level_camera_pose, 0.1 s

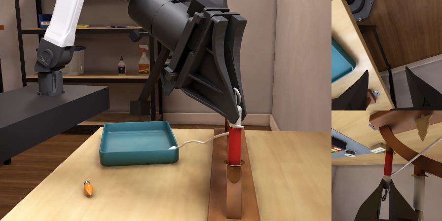R 80 117 485, 65 49 -58, 67 0 75, 13. L 12 170 973, 6 100 0, 35 -2 94, 75. Camera 257, 0 23 97, 100 1 0
R520529371565549442567500575013 L503543493506600500535498594075

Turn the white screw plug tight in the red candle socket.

R520529372565549442566500575027
